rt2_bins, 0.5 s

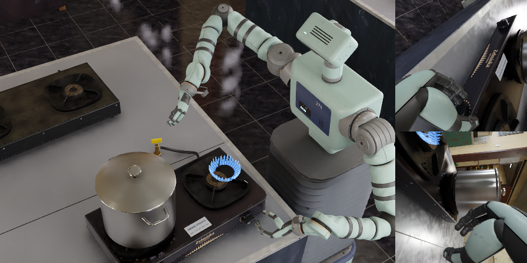R 517 -293 214, 61 -20 -77, 48 86 16, 30, tips 13 18 104, 18 61 105, 4 61 105. L 442 193 126, 28 -96 4, -53 -12 84, 30, tips 13 -18 105, 18 -61 105, 3 -61 106. Camera 1173 994 1524, -37 -62 -69, -86 50 1

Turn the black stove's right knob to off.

0 123 108 83 106 154 141 157 128 128 128 128 128 128 128 128 128 119 119 97 108 193 154 157 128 128 128 128 128 128 128 128 128
